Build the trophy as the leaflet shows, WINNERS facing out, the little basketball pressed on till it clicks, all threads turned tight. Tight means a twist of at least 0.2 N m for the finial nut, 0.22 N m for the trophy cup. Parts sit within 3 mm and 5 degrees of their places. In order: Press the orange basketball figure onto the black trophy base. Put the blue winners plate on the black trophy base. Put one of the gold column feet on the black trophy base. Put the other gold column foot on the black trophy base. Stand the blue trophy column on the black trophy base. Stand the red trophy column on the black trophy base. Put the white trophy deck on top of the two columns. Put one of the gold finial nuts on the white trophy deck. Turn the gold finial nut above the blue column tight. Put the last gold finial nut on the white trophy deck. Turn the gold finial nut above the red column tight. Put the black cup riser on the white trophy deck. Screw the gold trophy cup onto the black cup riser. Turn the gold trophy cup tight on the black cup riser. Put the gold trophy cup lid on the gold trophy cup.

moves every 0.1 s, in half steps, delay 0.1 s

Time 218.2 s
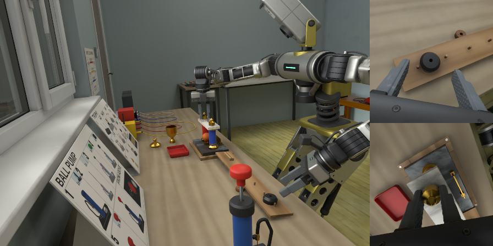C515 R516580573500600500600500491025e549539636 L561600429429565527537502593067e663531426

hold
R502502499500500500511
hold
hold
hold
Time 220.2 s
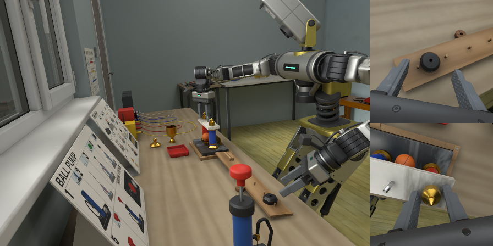C515 R517580573500600500429500570036e548536636 L561600429429565527537502593067e663531426

R500500500500392500500
R500500500500390500500
R500500500500390500500
R500500500500392500500
R500500500500392500500
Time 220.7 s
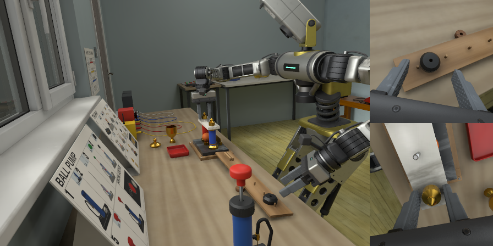C515 R516580573500600500401500487036e548534637 L561600429429565527537502593067e663531426

R500500500500392500500
R500500500500390500500
R500500500500390500500
R500500500500392500500
R500500500500392500500e501490502
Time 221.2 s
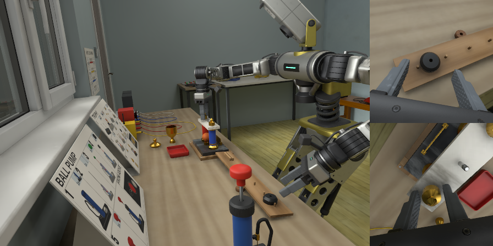C515 R516580573500600500459500409036e548534637 L561600429429565527537502593067e663531426

R500500500500390500500
R500500500500390500500
R500500500502392499500
R500500500502400499500
R502500499500436500500
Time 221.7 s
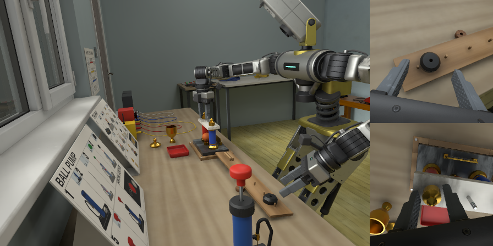C515 R516580573500600500556500417036e548532637 L561600429429565527536502593067e663531426

R500500500500476500500
hold
R500500500500500500464
hold
hold
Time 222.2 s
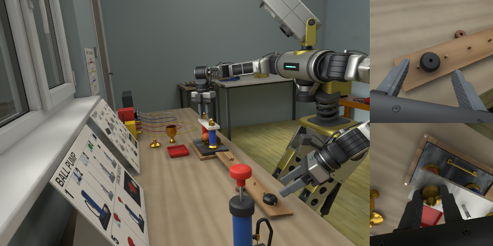C515 R517580573500600500577500436026e548532637 L561600429429565527537502593067e663531426

hold
R500500500500508500500
R500500500500546500500
R500500500500586500500
R500500500500604500500
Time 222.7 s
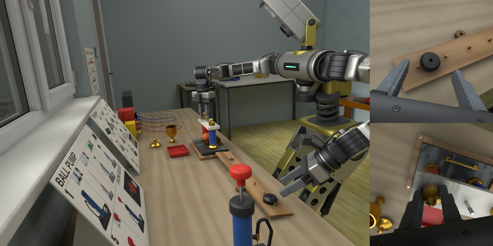C515 R517580573500600500567500426026e548532637 L561600429429565527537502593067e663531426

R500500500500608500500
R500500500500610500500
R500500500500610500500
R500500500500610500500
R501500502500610500500e501500504
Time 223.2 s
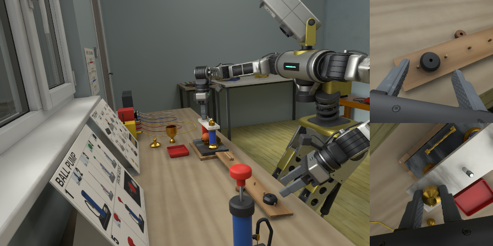C515 R517580573500600500465500406026e548533637 L561600429429565527537502593067e663531426

R501500502500608500500
R501500502500608500500
R501500502500610500500
R501500502500610500500
R501500502500610500500
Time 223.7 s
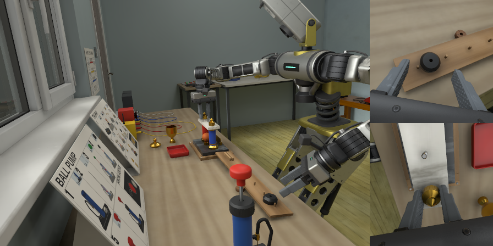C515 R517580573500600500404500471026e548534637 L561600429429565527537502593067e663531426

R501500502500608500500
R501500502500608500500
R501500502500610500500
R501500502500610500500e501500502
R503500501500610500500
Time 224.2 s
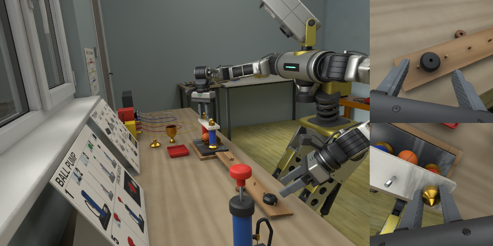C515 R516580573500600500432500573026e548536637 L561600429429565527537502593067e663531426

R503500501500610500500
R503500501500608500500
R503500501500608500500
R503500501500610500500
R503500501500610500500
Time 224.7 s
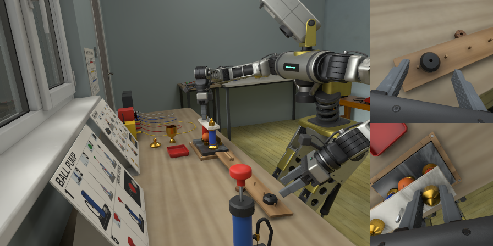C515 R516580573500600500527500596026e549537636 L561600429429565527537502593067e663531426

R503500501500608500500
R502500499500608500500
R502500499500608500500e500500500
R502500499500610500500
R502500499500602500500
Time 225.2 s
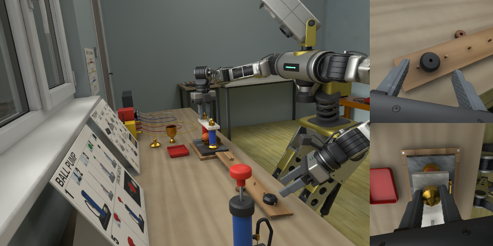C515 R516580573500600500592500538026e549538636 L561600429429565527537502593067e663531426

R502500499500564500500
hold
R502500499500504500500
hold
hold
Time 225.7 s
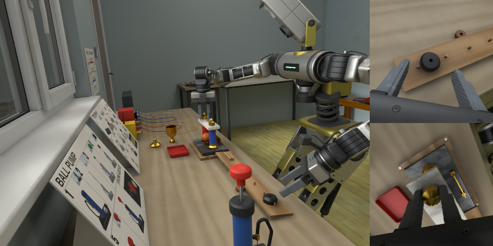C515 R516580573500600500599500489026e549539636 L561600429429565527537502593067e663531426

R500500500500498500510
hold
hold
hold
R500500500500492500500
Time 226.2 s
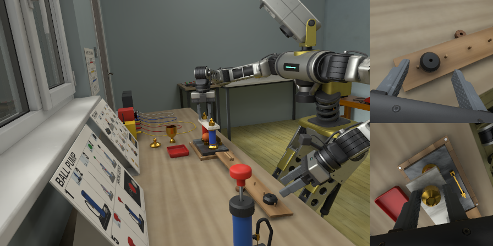C515 R517581573500600500599500490036e549539636 L561600429429565527537502593067e663531426

R500500500500456500500
R500500500500414500500
R500500500500394500500
R500500500500392500500
R500498500500392500500
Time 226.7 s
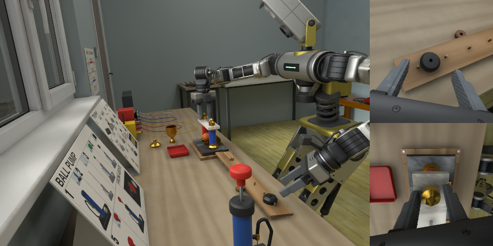C515 R517581573500600500586500550036e549538636 L561600429429565527537502593067e663531426

R500498500500390500500
R500500500500390500500
R500500500500392500500
R500500500500392500500
R500500500500390500500
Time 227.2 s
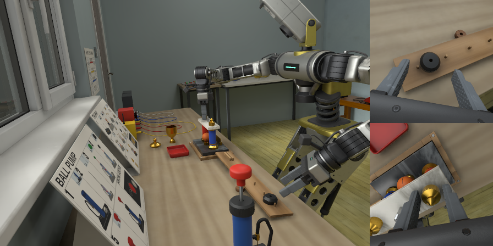C515 R517580573500600500503500600036e549536636 L561600429429565527537502593067e663531426

R500500500500390500500
R501500502500392500500
R501500502500392500500
R500500500500390500500
R499500498500390500500
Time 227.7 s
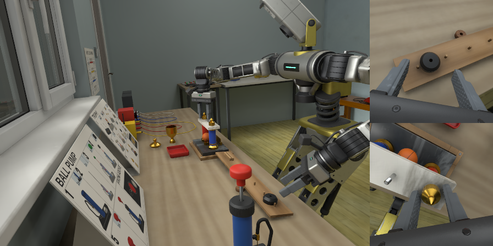C515 R517580573500600500416500555036e549535637 L561600429429565527537502593067e663531426

R500500500500392500500
R500500500500392500500
R500500500500390500500
R500500500500390500500
R500500500500392500500
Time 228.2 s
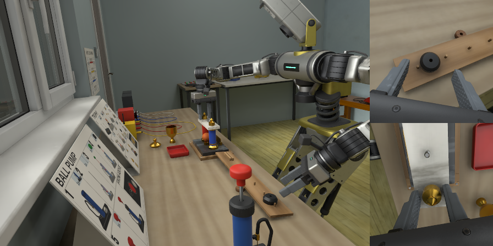C515 R517580573500600500409500458036e548534637 L561600429429565527537502593067e663531426

R500500500500392500500
R500500500500390500500
R500500500500390500500
R500500500500392500500
R500500500500392500500
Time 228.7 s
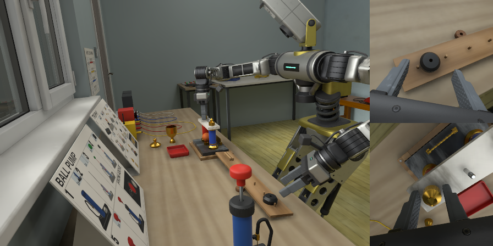C515 R517580573500600500488500401036e549533637 L561600429429565527537502593067e663531426

R500500500500390500500
R500500500500390500500
R500500500500398500500e497488499
R500500500500436500500 Le497496499
hold
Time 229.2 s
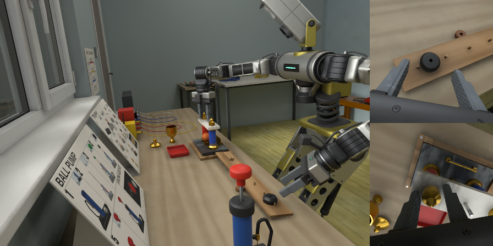C515 R517581573500600499574499433036e548532638 L561600429429565527537502593067e663531426

hold
R500502500500500500464 L500500500
hold
hold
hold
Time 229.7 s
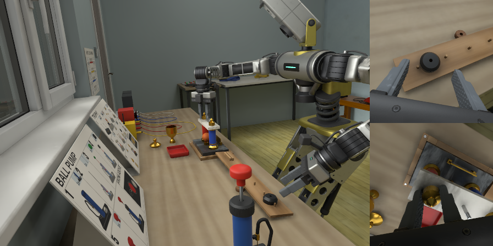C515 R517580573500600499577499436026e548531638 L561600429429565527537502593067e663531426

R500500500500508500500
R500500500500546500500
R500500500500586500500
R500500500500604500500
R500500500502608499500
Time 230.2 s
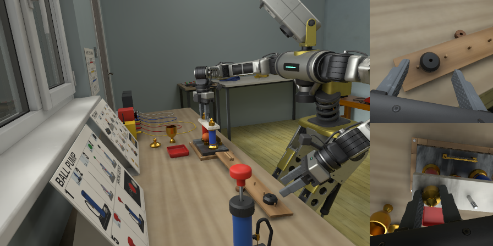C515 R517580573500600499552499415026e548531638 L561600429429565527537502593067e663531426

R498500501502610499500
R498500501500610500500
R499500503500610500500
R499500503500610500500
R499500503500610500500
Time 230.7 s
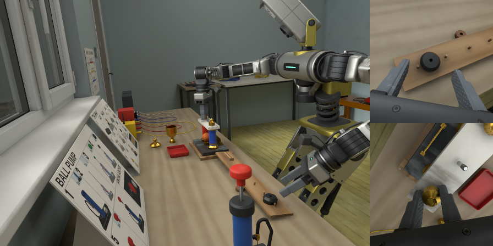C515 R517581573500600500455500410026e548533637 L561600429429565527537502593067e663531426

R499500503500608500500
R499500503500608500500
R499500503500610500500
R501500502500610500500
R501500504499610498500
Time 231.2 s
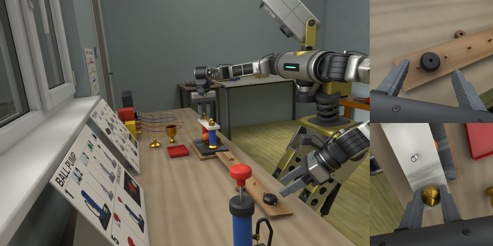C515 R516581573500600500400500490026e548534637 L561600429429565527537502593067e663531426

R501500504499610498500
R501500504500610500500
R501500504499610498500
R503500503499608498500
R503500503499608498500
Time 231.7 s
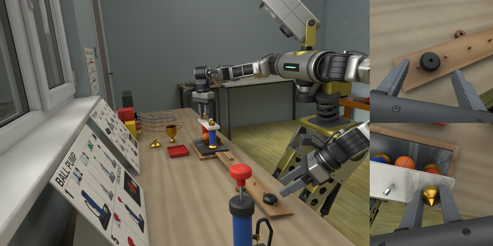C515 R516581573500600500440500580026e549536637 L561600429429565527537502593067e663531426

R503500501499610498500
R503500501499610498500
R503500501499608498500e501500502
R503500501499608498500
R503500501499610498500
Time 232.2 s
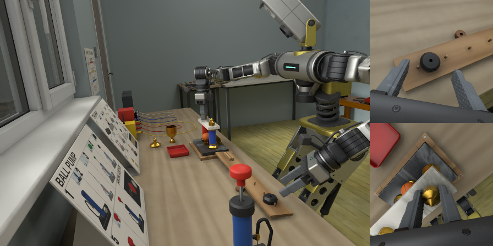C515 R516581573500600500545500589026e549537636 L561600429429565527537502593067e663531426

R503500501499610498500
R502500499500610500500
R502500499500608500500
R502500499500600500500
R502500499500564500500
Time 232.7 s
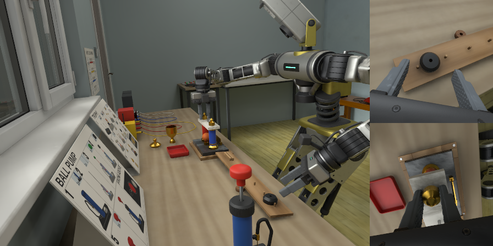C515 R516581573500600500600500509026e549539636 L561600429429565527537502593067e663531426

R502500499500524500500
hold
hold
R500500500500500500510
hold
hold
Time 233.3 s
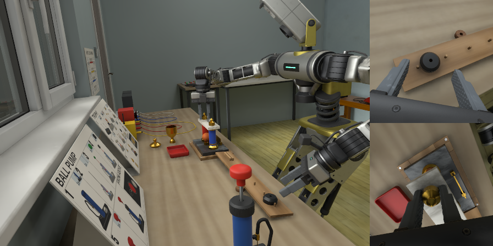C515 R517581573500600500599500490035e549539636 L561600429429565527537502593067e663531426

hold
R500500500500492500500
R500500500500454500500
R500500500500414500500
R500500500500396500500
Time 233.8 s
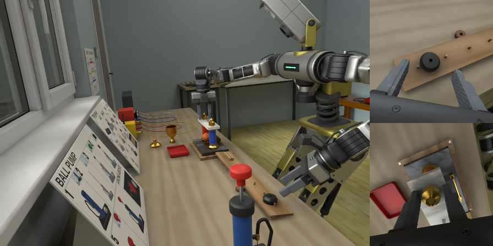C515 R517581573500600500599500513036e549539636 L561600429429565527537502593067e663531426

R500500500500392500500
R500500500500390500500
R500500500500390500500
R500500500500392500500
R500498500500392500500
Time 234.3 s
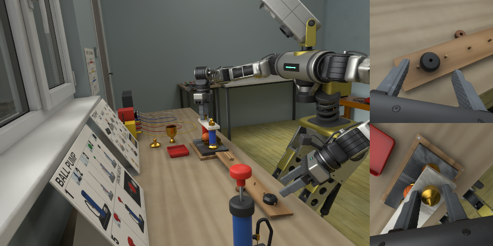C515 R517581573500600500542500591036e549537636 L561600429429565527537502593067e663531426

R500498500500390500500
R500500500500390500500
R500502500500392500500
R501500502500392500500
R501500502500392500500
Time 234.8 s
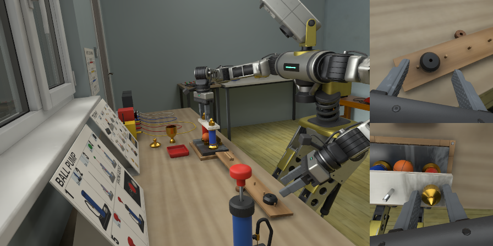C515 R517581573500600500445500584036e549536637 L561600429429565527537502593067e663531426

R500500500500390500500
R500500500500390500500
R500500500500392500500
R500500500500392500500
R500500500500390500500
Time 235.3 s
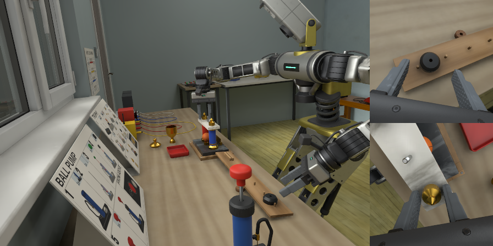C515 R517581573500600500400500508036e549535637 L561600429429565527537502593067e663531426

R500500500500390500500
R500500500500392500500
R500500500500392500500
R500500500500392500500e497486499
R500500500500390500500
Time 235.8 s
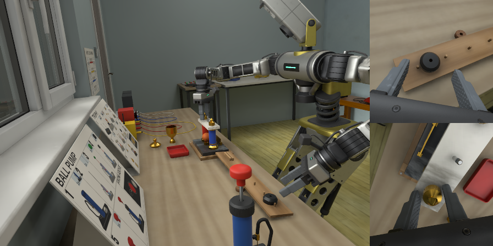C515 R517581573500600500449500414036e549534637 L561600429429565527537502593067e663531426

R499498498500390500500
R500500500500392500500
R500500500500392500500
R500500500500390500500
R500500500500398500500
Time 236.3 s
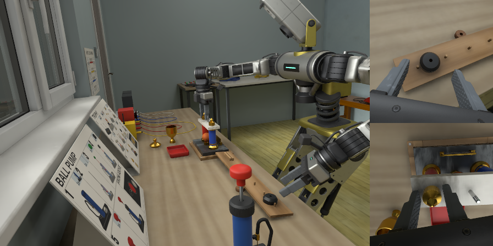C515 R517581573500600499547499412036e549532638 L561600429429565527537502593067e663531426

R500500500500436500500
hold
hold
R500500500502500499464
hold
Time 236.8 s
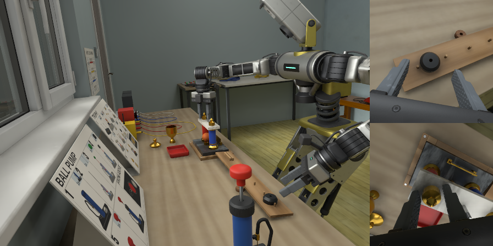C515 R517581573500600499577499436036e548532638 L561600429429565527537502593067e663531426

hold
hold
R500500500501508502500
R500500500501546502500
R500500500500586500500
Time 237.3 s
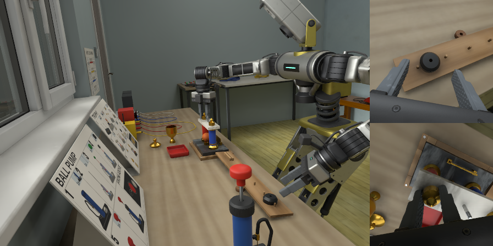C515 R517581573500600500575500434025e548532637 L561600429429565527537502593067e663531426

R498500501500604500500
R498500501500608500500
R498500501500610500500
R498500501500610500500
R499500503500610500500
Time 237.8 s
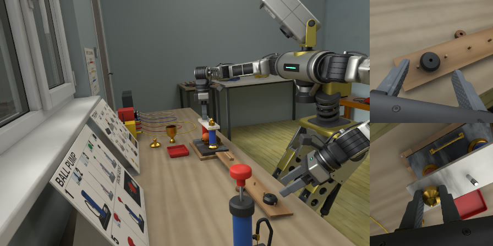C515 R517581573500600500484500401025e548533637 L561600429429565527537502593067e663531426

R499500503500610500500
R499500503500610500500
R499500503500610500500
R499500503500610500500e500498500
R499500504500608500500
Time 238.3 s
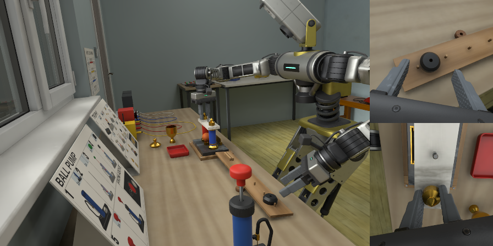C515 R517581573500600500412500453025e548534637 L561600429429565527537502593067e663531426

R499500504500608500500
R501500504500610500500
R501500504500610500500
R501500504500610500500
R501500504500610500500
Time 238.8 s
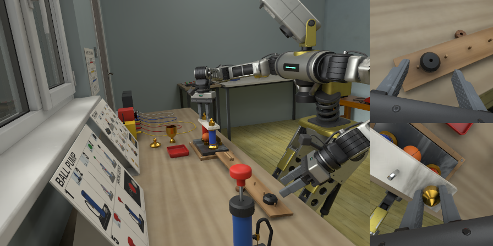C515 R516581573500600500419500558025e548535637 L561600429429565527537502593067e663531426

R503500503499610498500
R503500503499610498500
R503500503499608498500
R503500503499608498500
R503500501499610498500e501500502
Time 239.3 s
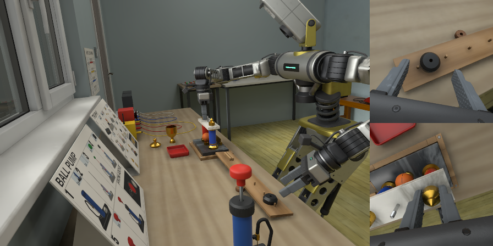C515 R516581573500600500506500600025e549537636 L561600429429565527537502593067e663531426

R503500501499610498500
R503500501500610500500
R503500501500608500500
R502500499500608500500
R502500499498610501500
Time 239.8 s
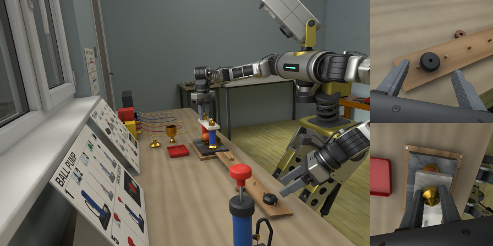C515 R516581573500600500583500556025e549538636 L561600429429565527537502593067e663531426

R502500499498602501500
R502500499500564500500
hold
R500500500500504500500
hold
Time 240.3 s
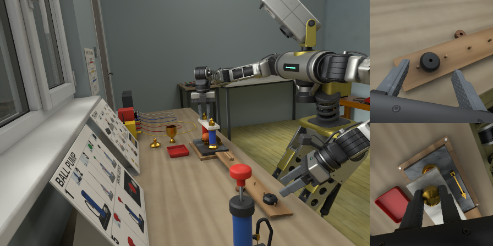C515 R517581573500600500599500489025e549539636 L561600429429565527537502593067e663531426

R500500500500500500511
hold
hold
hold
R500500500500492500500
R500500500500454500500
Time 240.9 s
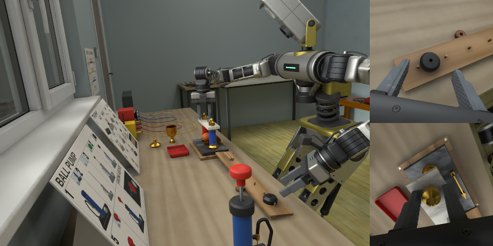C515 R517581573500600500600500490036e549539636 L561600429429565527537502593067e663531426

R500500500500414500500
R500500500500396500500
R500500500500392500500
R500500500500392500500
R500500500500392500500
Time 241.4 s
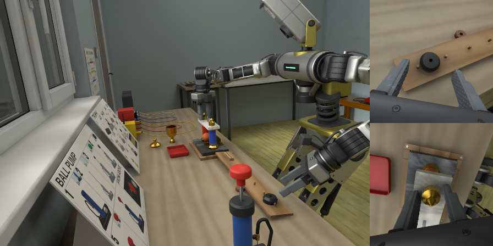C515 R517581573500600500575500566036e549538636 L561600429429565527537502593067e663531426

R500500500500390500500
R500500500500390500500
R500500500500392500500
R500500500500392500500
R500500500500390500500
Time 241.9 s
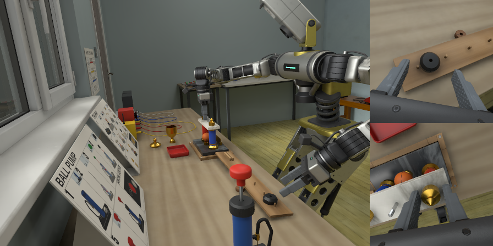C515 R517581573500600500493500600036e549537636 L561600429429565527537502593067e663531426

R500500500500390500500
R501500502500392500500
R501500502500392500500
R500500500500390500500
R499500498499390498500
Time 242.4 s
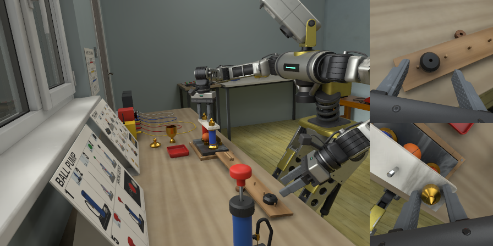C515 R517581573500600500407500538036e549535637 L561600429429565527537502593067e663531426

R500500500499392498500e498486501
R500500500500392500500
R500498500500392500500
R500500500500390500500
R500500500500390500500
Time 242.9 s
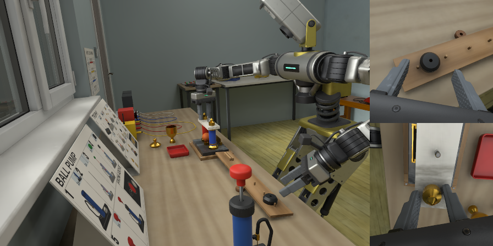C515 R517581573500600500419500441036e548533637 L561600429429565527537502593067e663531426

R500500500500392500500
R500500500500392500500
R500500500500390500500
R500500500500390500500
R500500500500392500500
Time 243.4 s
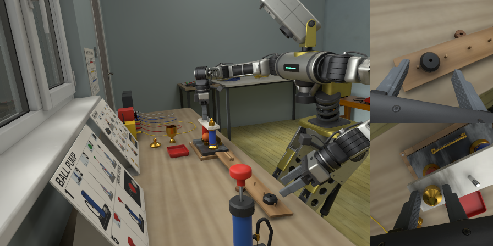C515 R517581573500600500497500400036e548533637 L561600429429565527537502593067e663531426

R500500500500392500500
R500500500500398500500
R500500500500436500500
hold
R500500500500496500500
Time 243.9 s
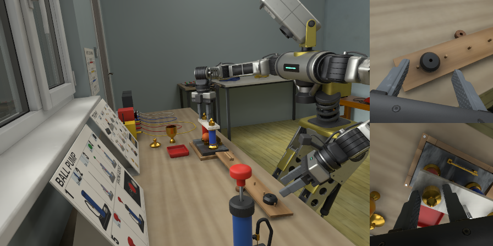C515 R517581573500600500576500435036e548532638 L561600429429565527537502593067e663531426

R500500500500500500464
hold
hold
hold
R500500500500506500500
